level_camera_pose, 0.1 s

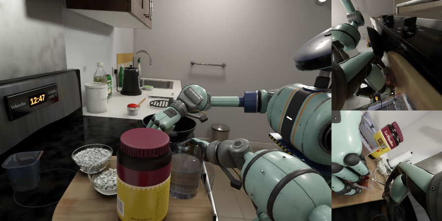R -30 295 573, -51 86 -4, -44 -31 -84, 0, tips 18 37 106, 19 53 108, 6 45 65, -10 42 58. L 42 331 544, -91 41 5, -6 0 -100, 34, tips 15 -14 124, 15 -80 125, 6 -45 62, -10 -43 56. Camera 371, 2 30 96, 100 -6 0
R492574393449586496456469416000t500500500i500500500m500500500r500500500 L510583386409541505494500400034t500500500i500500500m500500500r500500500

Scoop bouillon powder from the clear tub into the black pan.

R492576394457590492452470418000t501503498i501496498 L510583386409541505494500400019t500491499i501509499r500501501
